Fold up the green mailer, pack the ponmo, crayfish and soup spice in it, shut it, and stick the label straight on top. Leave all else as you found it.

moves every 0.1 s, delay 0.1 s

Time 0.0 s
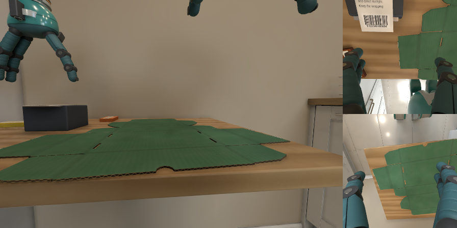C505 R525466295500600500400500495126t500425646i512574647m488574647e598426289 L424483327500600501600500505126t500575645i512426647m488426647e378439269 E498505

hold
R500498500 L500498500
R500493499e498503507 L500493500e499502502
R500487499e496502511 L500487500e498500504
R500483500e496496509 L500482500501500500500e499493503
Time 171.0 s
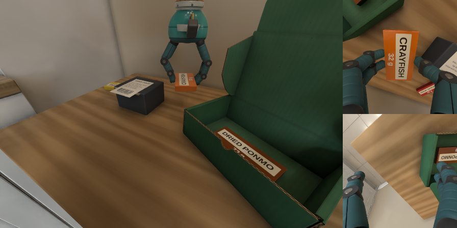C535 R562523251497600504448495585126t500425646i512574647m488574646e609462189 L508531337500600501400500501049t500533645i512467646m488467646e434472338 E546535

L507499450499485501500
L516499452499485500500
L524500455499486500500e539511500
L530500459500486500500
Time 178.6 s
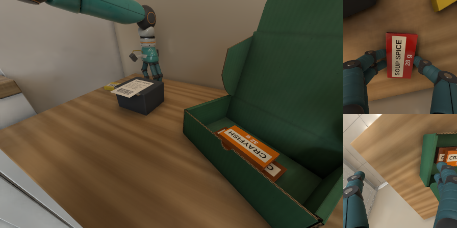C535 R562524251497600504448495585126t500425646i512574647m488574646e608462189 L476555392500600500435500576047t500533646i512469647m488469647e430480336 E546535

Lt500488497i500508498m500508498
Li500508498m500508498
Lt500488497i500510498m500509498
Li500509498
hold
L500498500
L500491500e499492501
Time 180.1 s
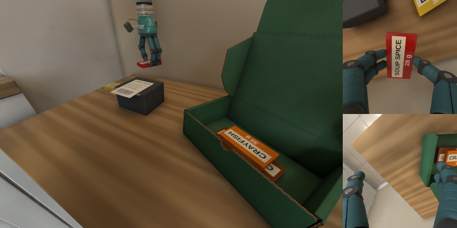C535 R562524251497600504448495585126t500425646i512574647m488574646e608462189 L476532392500600500435500576044t500531645i512470646m488470646e426469337 E546535

hold
L509500479500493500500
L518500457500485500500
L520500448500482500500e484492496
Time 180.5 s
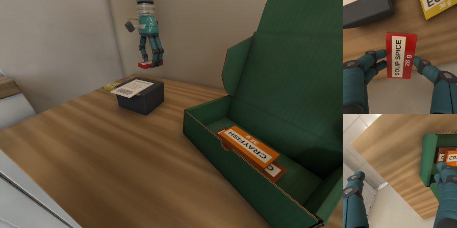C535 R562524251497600504448495585126t500425646i512574647m488574646e608462188 L479532386500600500430500571044t500531645i512470646m488470646e425468336 E546535

L520500449499481500500e490492497
L521500449499481500500
L521499450499482500500
L520500450499482500500
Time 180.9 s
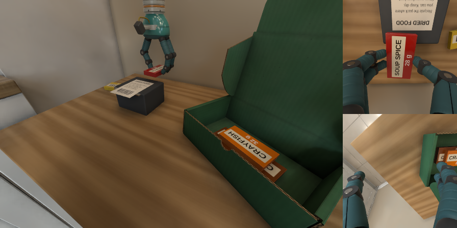C535 R562524251497600504448495585126t500425646i512574647m488574646e608462189 L490532361500600500411500546044t500531645i512470646m488470646e420466335 E546535

L520499450499482500500
L521499450499481500500
L520500451500481500500
L520500451500482500500
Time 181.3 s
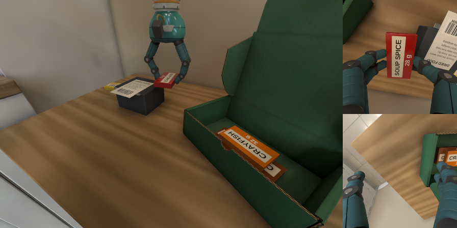C535 R562524251497600504448495585126t500425646i512574647m488574646e608462189 L498531342500600500403500523044t500531645i512470646m488470646e423467336 E546535

L521500451499482500500
L523499452499481500500
L524500453500481501500e537512504
L527500454500481500500e542512503
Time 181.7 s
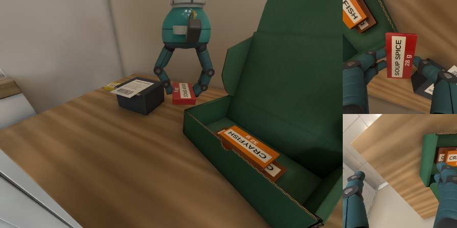C535 R562524251498600504448495585126t500425646i512574647m488574646e608462189 L508531320500600500400500495044t500531645i512470646m488470646e433473338 E546535

L530500457499482500500
L534500464499482500500
L539499472500481500500
L544501482500482500500
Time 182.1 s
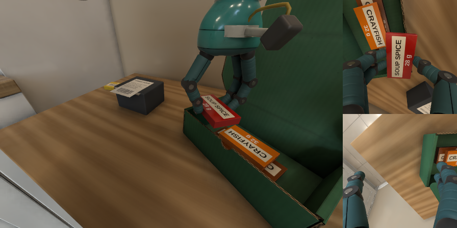C535 R562523251498600504448495585126t500425646i512574647m488574646e609462189 L522531303500600500405500468044t500531645i512470646m488470646e454478338 E546535

L546505491500484500500
L533520496500488499500
L516534498500494499500
L505534500
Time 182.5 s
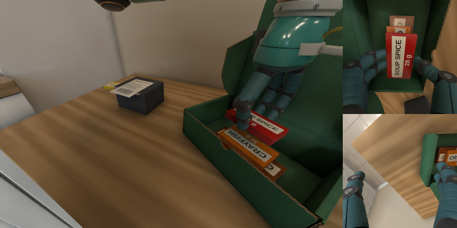C535 R562523251497600504448495585126t500425646i512574647m488574646e608462189 L538537299499600500414499449044t500531645i512470646m488470646e472483333 E546535

L501526501
L499514500
hold
hold
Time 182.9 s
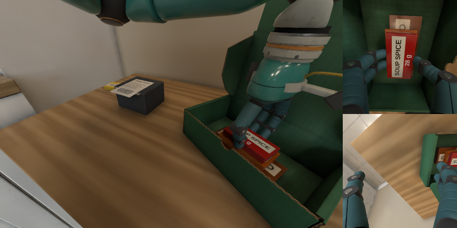C535 R562523251497600504448495585126t500425646i512574647m488574646e608462189 L539546299500600500414500449044t500531645i512470646m488470646e472489331 E546535

Lt500492499i500507499m500507499
Lt500497500i500502500m500502500
L500500500t500501500i500499500m500499500
Lt500502500i500498500m500498500
Lt500503500i500497500m500497500
Lt500503500i500496500m500496500
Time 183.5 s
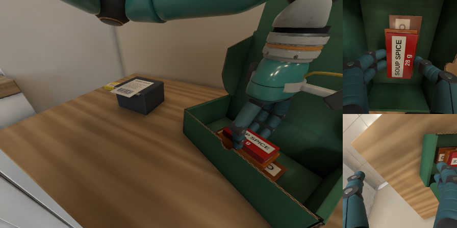C535 R562523251497600504448495585126t500425646i512574647m488574646e608462189 L539546299500600500414500449048t500534646i512468647m488468647e472489331 E546535

Lt500506500i500494500m500494500
hold
Li500496500
Lm500498500
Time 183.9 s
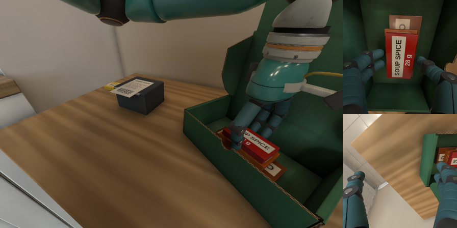C535 R562523251497600504448495585126t500425646i512574647m488574646e608462189 L539546299500600500414500449060t500539646i512462647m488462647e472489331 E546535

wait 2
E498500
E481500
E452500
E419500
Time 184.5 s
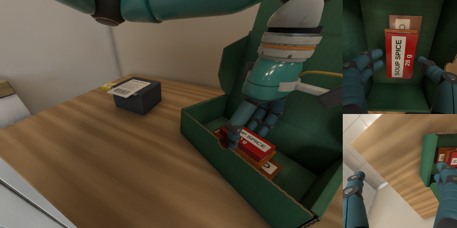C535 R561523254497600504445495583126t500425646i512574647m488574646e610462193 L536546300500600500416500445061t500540646i512461647m488461647e467489330 E543535

E398500
E396500
E414500
E447500
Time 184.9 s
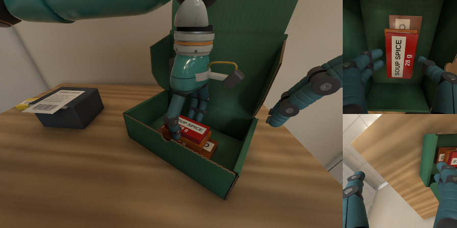C535 R543523278496600503414495550126t500425646i512574647m488574646e614462246 L500546309500600500449500414061t500540646i512461647m488461647e426489305 E517535

hold
hold
hold
hold
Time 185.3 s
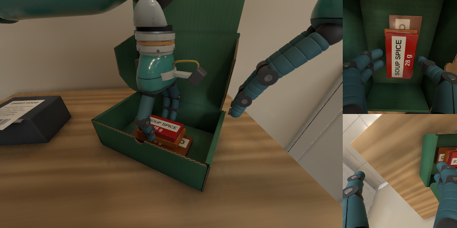C535 R539523282496600502409495542126t500425646i512574647m488574646e612462256 L493546308500600500457500410061t500540646i512461647m488461647e419489298 E512535

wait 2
R499493500500505501500t500505500i500495500m500494500 L500479500t500505500i500495500m500495500
R497486500499510501500t500512500i500488500m500487500 L498459499500502500500t500513500i500487500m500487500
R497483500499512501500t500511500i500489500m500488500 L492462496502509499500t500521500i500479500m500479500
R496484500499512501500t500510500i500490500m500489500 L483479493503517499500t500526500i500475500m500479500
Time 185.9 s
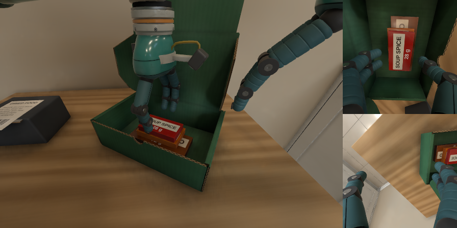C535 R538519282495600502414494551115t500433646i512565647m488564647e612459256 L492535308501600500454501411077t500548646i512453647m488453647e417483299 E512535

R496484501499512501500t500507500i500489500m500488500 L477490490503524498500t500521500i500477499m500480500
R496484501499512501500t500506500i500489500m500488500 L474496489504528498500t500512500i500485499m500487500e467490490
R497484500499512501500t500506500i500489500m500488500 L472499490504530498500t500505500m500490499e464489487
R497484500500512501500t500507500i500489500m500488500 L472500491504531498500t500505499
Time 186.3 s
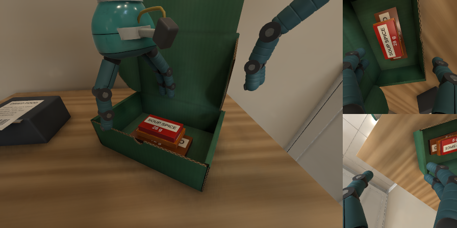C535 R536513282493600502424494564095t500441646i512554647m488552647e611457256 L484531305504600505429506430125t500572646i512428646m488431647e407480297 E512535

R495484501499513501500t500507500i500489500m500495500 L472501496504530497500t500503499
R492482503499513501500t500508500i500496500m500495500 L472501501504530497500m500499500
R483478509499516501500t500509500i500496500 L472502505504531498500
R475475514499520501500t500509500 L472502508504531498500
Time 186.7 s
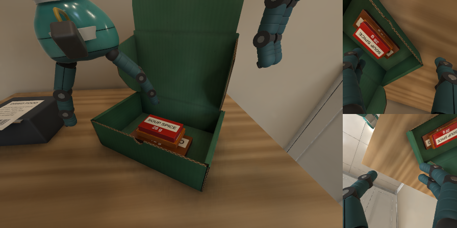C535 R533504283492600502440494580075t500451646i512543647m488542647e608451259 L470531303512599509404514476126t500575645i512426646m488426646e387474286 E512535

R468472519498523502500t500503499i500494499m500495499 L471502509504530497500
R464470521498525502500t500499500i500498500m500499500 L471502510505530497500
R463470522499525502500t500503500i500498500m500497500 L472502510505530497500
R464471523499524502500t500503500i500501500m500501500e464478514 L472502509505531497500
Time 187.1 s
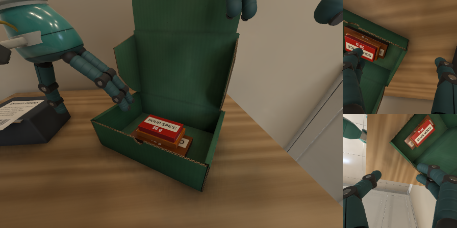C535 R521494290491600502467495594066t500456646i512539647m488539646e597446266 L459532307519598509403517516126t500575645i512426646m488426646e377470277 E512535

R466476527499523502500m500501500 L472502510505531497500
R467481532499522502500 L472502510505530497500
R469487538499520502500 L473504509504529498500
R471490542499519502500 L478507508504527498500
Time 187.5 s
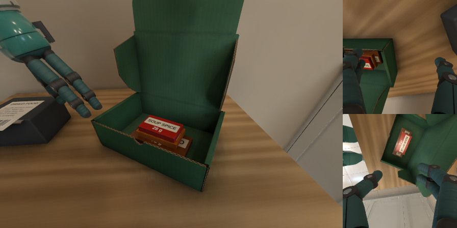C535 R505483302489599503503497600064t500459646i512540647m488539646e580438272 L446533311526596505421518559126t500575645i512426646m488426646e370464267 E512535

R471493543500519502500 L493519504503520498500
R472494542500518502500 L507530500502511499500
R474498539500516501500 L514529501
R478504534500513501500 L514522504
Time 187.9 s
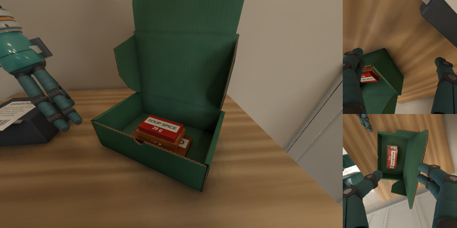C535 R491479322488599504534500594064t500459646i512540647m488539646e554437276 L443543312529596501443517580126t500575645i512426646m488426646e370470267 E512535

R484516522501508501500 L509512503
R491525510
R497518503
R499506501
